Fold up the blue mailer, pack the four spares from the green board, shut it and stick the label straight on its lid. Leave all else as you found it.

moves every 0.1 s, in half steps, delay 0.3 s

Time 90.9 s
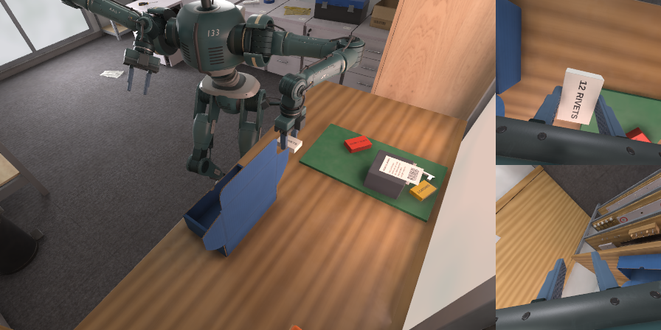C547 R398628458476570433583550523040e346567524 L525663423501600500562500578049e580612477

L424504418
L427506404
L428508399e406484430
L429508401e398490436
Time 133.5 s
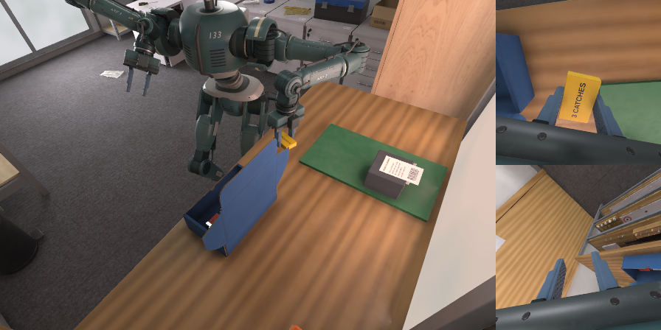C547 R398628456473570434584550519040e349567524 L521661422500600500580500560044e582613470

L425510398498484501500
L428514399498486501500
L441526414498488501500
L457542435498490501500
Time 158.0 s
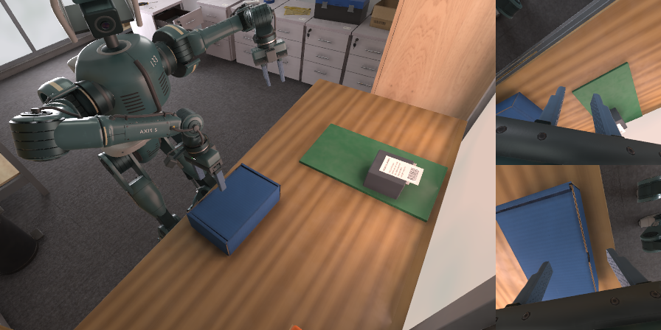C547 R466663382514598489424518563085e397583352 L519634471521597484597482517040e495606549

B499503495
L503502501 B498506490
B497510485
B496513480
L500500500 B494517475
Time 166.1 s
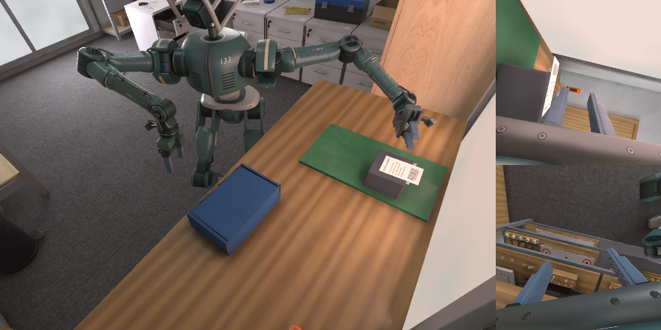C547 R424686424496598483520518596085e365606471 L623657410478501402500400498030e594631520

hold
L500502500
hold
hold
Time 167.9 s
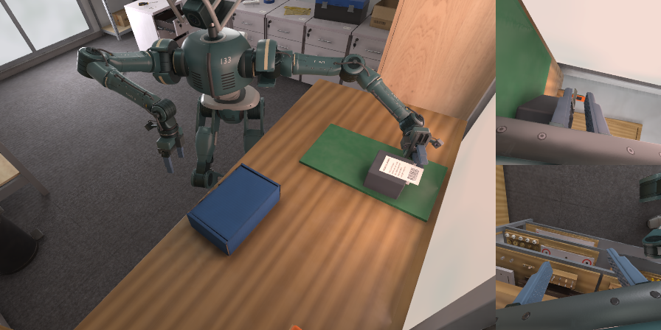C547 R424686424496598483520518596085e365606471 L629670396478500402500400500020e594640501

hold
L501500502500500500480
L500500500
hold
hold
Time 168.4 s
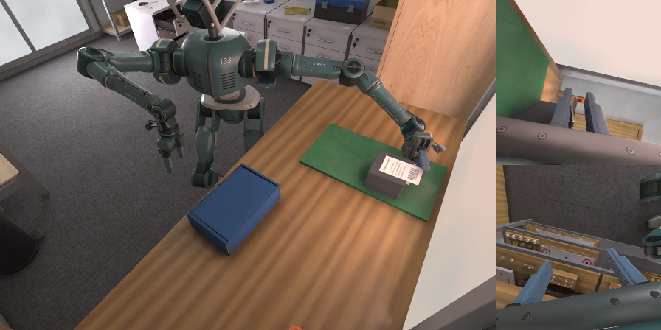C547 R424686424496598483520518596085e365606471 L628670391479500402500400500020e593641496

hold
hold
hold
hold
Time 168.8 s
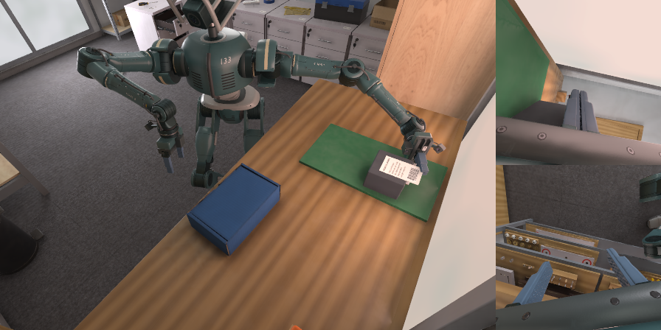C547 R424686424496598483520518596085e365606471 L628670391479500402500400500000e593641496

R492494498501510497496 L500466500
R484488498501520494500 L500434500
R482484498500524493496 L498420501
R482484498500524493500 L496424498
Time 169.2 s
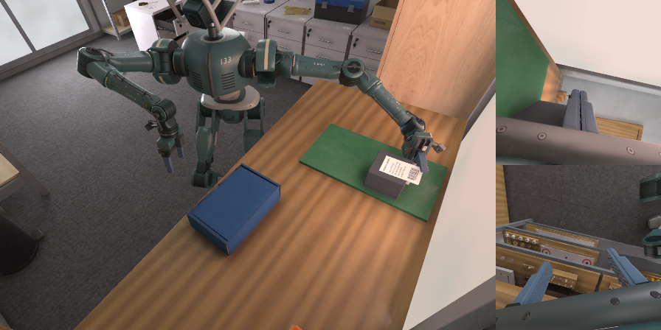C547 R424686424496598483520518596085e365606471 L628670391479500402500400500000e593641496

R481484496501524494496 L484430491
R481486496501524494500 L467438483
R482486498500524493496 L444454470499500498500
R483484497500524493500 L424468457
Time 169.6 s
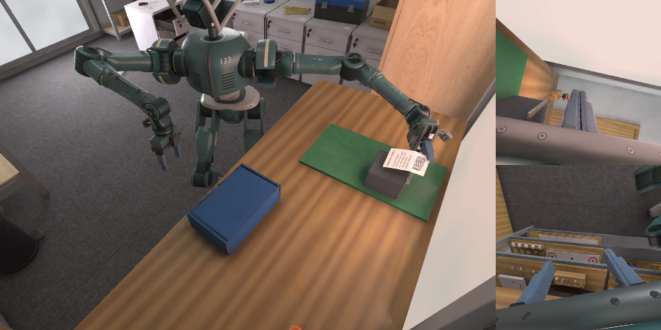C547 R421683424498599483534516593077e362605473 L628657391479500402500400500000e594638502

R483484497501524494496e492488513 L407476451497500499500
R482486498501524494500 L402480447497500499500
R482486498501524494495 L400480447497500499500
R481486496501524494500 L400480447499500498500
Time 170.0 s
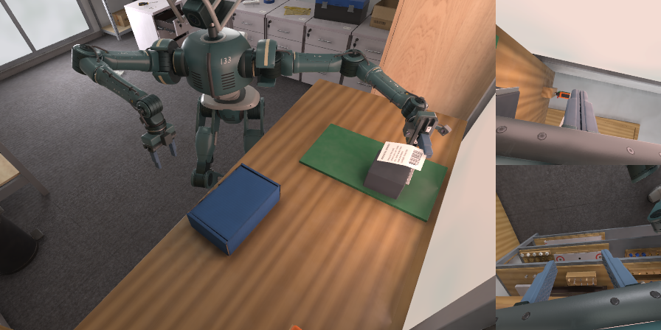C547 R417680423500599484551514585069e358605476 L619645386479500402499400500000e594636505

R481484496501524494496 L398480448499500498500
R482484498501524494500 L400482451497500499500
R482484498503524493496 L400482454497500499500
R482486498503524493500 L400484458499500498500
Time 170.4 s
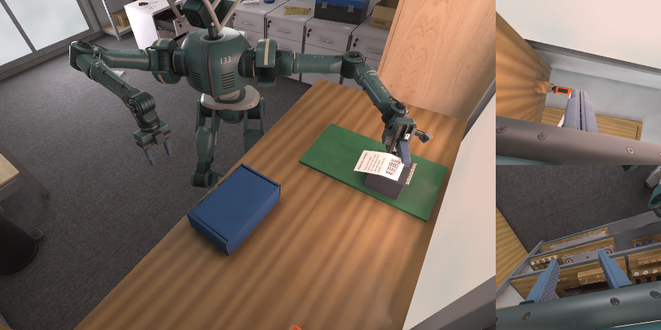C547 R412676423502599485568510573060e356603479 L595640373479499402499400502000e594637501

R481486496501524494496 L402484464498500497500
R481484496501524494500 L399488471498500497500
R483484497503524493496 L397492479498500497500e481522457
R483486497504524495500e495492511 L399492485
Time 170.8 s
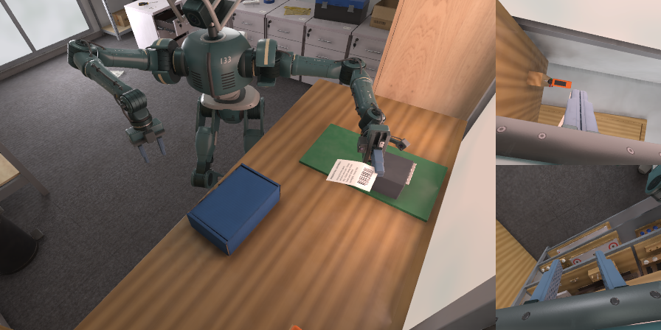C547 R409673422503599486579506561052e354603482 L576637364479498402498400503000e592638491

R482486498502524496496e495490511 L400498494498500497500
R482484498501524494500e493494512 L399496500495500496500
R481486496503524493496e493498512 L398500505498500497500
R481484496503524493500 L396502509498500497500
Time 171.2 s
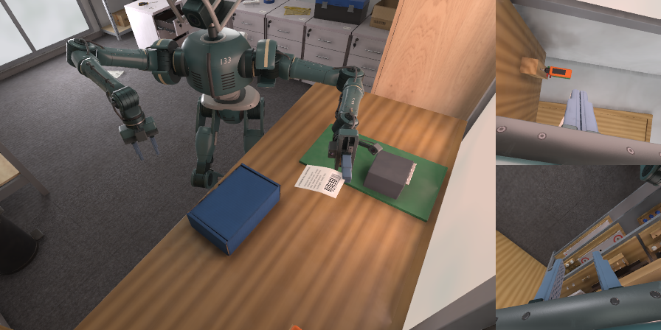C547 R405670421505599486589502546044e352603484 L554635358479497402495400504000e588642482

R482484498502524496496 L397502515497500495500
R482484498502524496500 L396506521497500495500
R482486498504524495496 L396506528497500495500
R481486496503524493500 L395510536497500495500
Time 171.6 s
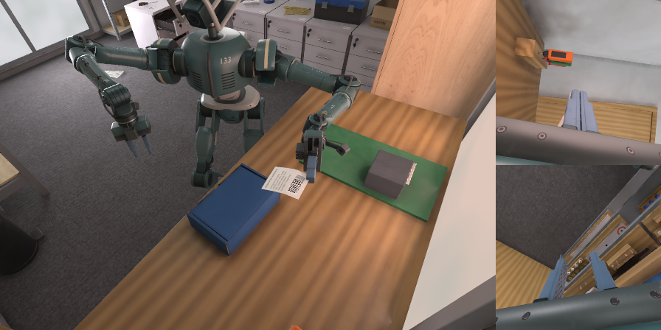C547 R400666421507599487596497527036e350602487 L529634358479495402492400506000e583646474

R481486496503524493496 L395512541497500495500
R482484498504524495500 L396512542497500495500
R483484497504524495496 L396512542496500493500
R482484495504524495500 L395514544496500493500
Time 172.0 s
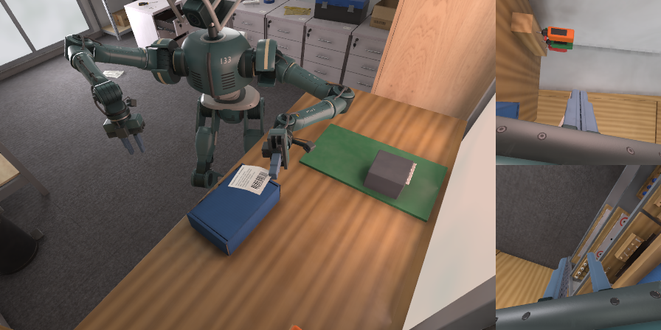C547 R396663420509599488599493509028e349602489 L507636364479494402488401509000e576651465

R481486496504524495496 L393514545497500495500
R482486498504524495500e498492508 L394514546497500495500e421522454
R482486498504522495496 L396514545497498495500e415518458
R483484497502522496500 L396512545497498495500e408518463
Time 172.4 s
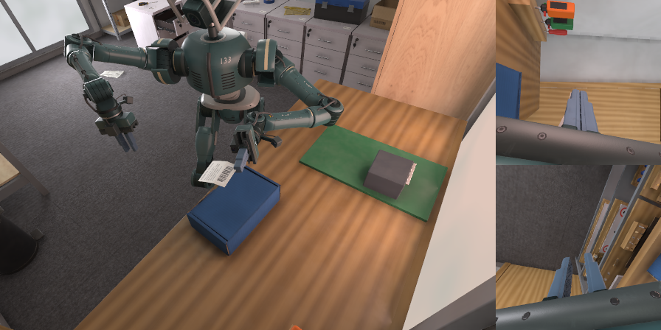C547 R392660419510599489599489491020e348602490 L484638373479492403484402511000e564657455

R481484496504524495497 L396514545497500495500e402518469
R482486498504524495500 L397514544496500493500e402516476
R482486498504524495500 L395514544496500493500e394514481
R482484498504524495497 L396512545497500495500e394510489
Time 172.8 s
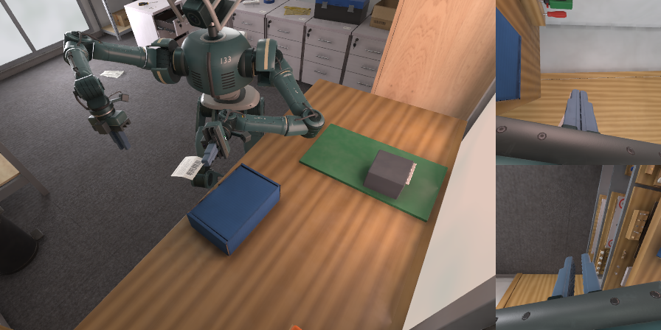C547 R388656419512599489595486473012e347600492 L461641383479491403480403514000e545662446

R481484496504524495500 L394512546497500495500e393506494
R483486497505522497497 L402512544497500495500
R490492499503514498500 L438508526499500496500
R497496499
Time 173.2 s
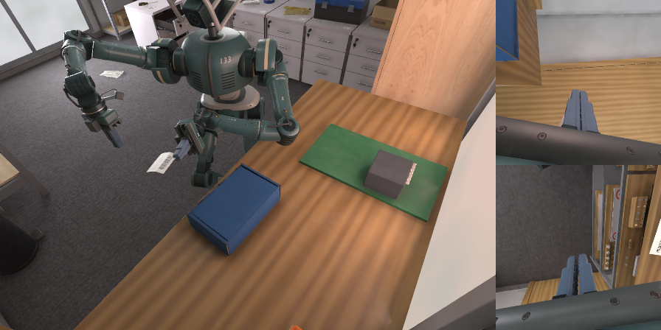C547 R384653418514599490588483456001e347600493 L438644393479489403475404516000e524665442

L502500499500500500500
hold
hold
L500500500 B500499501
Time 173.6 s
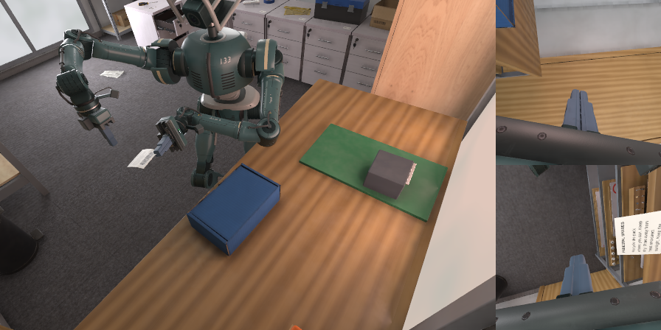C547 R382651418515598491582482446000e347599493 L425646399479488403472405518000e510665442

B500497504
B501495508
B501492512
L500500500 B501489515
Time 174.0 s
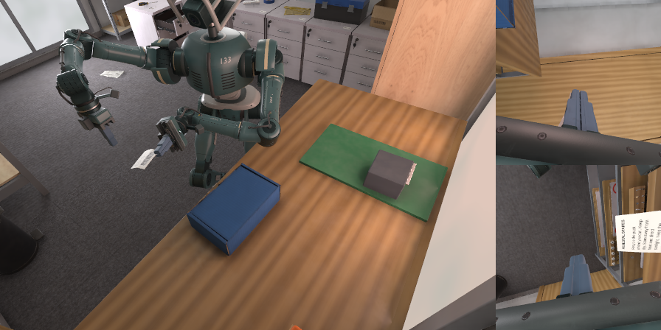C547 R382651418515598491583483446000e347599493 L425646399479488403473405518000e510665442

B501487518
B502485521
B502483524
B502481527
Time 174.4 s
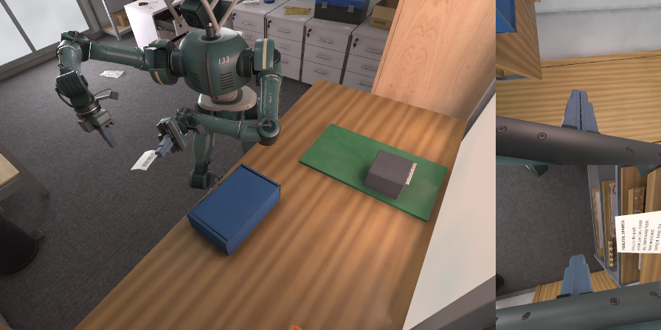C547 R383651415515598491584483449000e345599490 L426646398482488402472405517000e510665444

B502479530
B503477533
B503475536
B503473539
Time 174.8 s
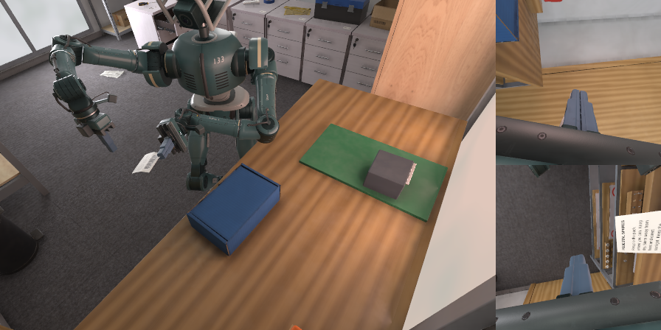C547 R384651410516598492588483455000e341599482 L429646396489488401471405515000e509665448

B504471541
B504470543
B504468546
B504467548
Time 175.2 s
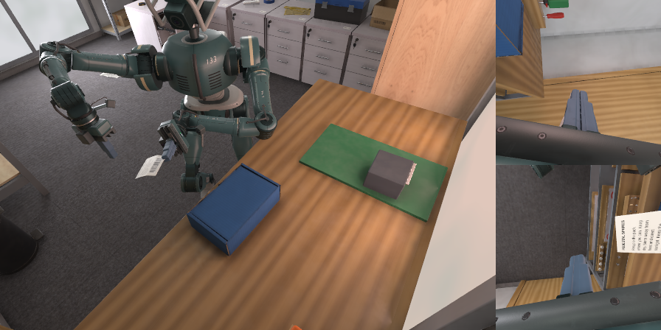C547 R387651402516598494592483465000e337599469 L433646393500488401470405512000e507665453

B505466549
B505464551
B505463553
B505463554
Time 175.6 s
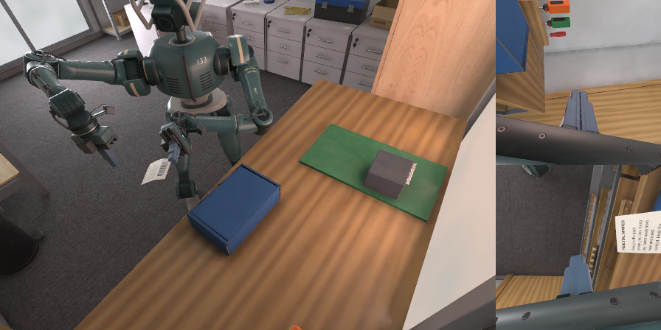C547 R391651394517598496596483476000e333599452 L438646390511488401468405508000e504665460

B506462555
B506461555
B506460557
B505460558
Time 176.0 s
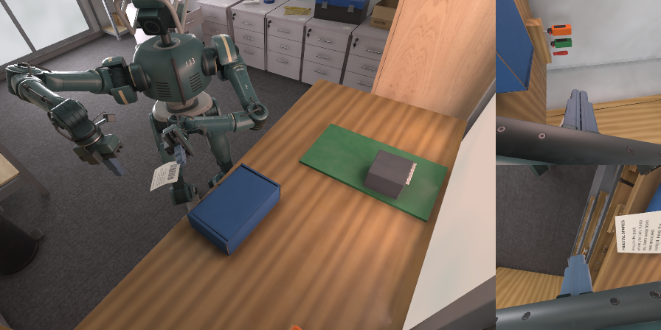C547 R399651383517598499598483493000e332599432 L446646388529488405467405502000e499665467

B505460558
B506459558
B506459558
B506460558
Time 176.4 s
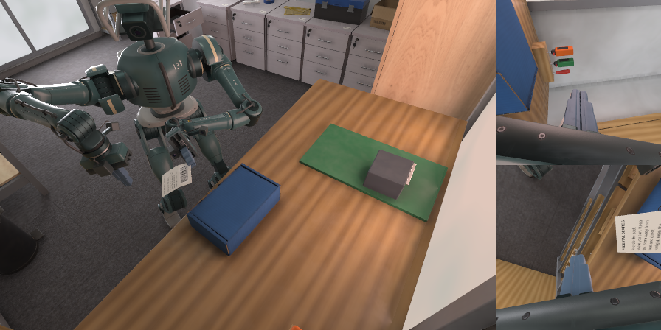C547 R409651374517598502598483510000e334599411 L454646386544488411468405497000e493665473

B506461557
B506461556
B505461556
B505461555
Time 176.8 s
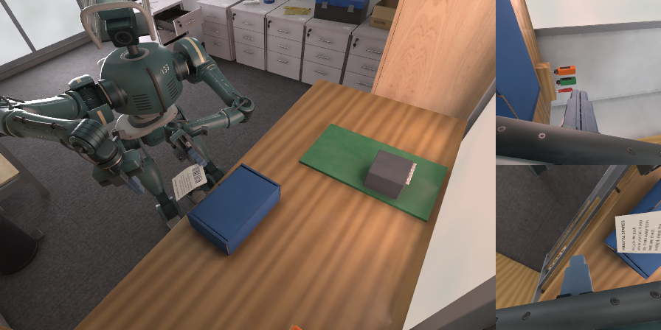C547 R420651366517598505595483527000e340599390 L462646386559488420469405491000e485665479

B505462554
B505463552
B505465551
B505466549
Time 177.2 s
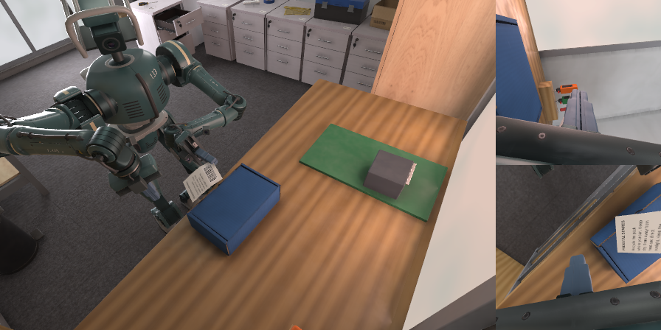C547 R430651362516598507590483541000e349599371 L469646388570488430470405486000e477665483

B504467548
B504468546
B504470543
B504472540
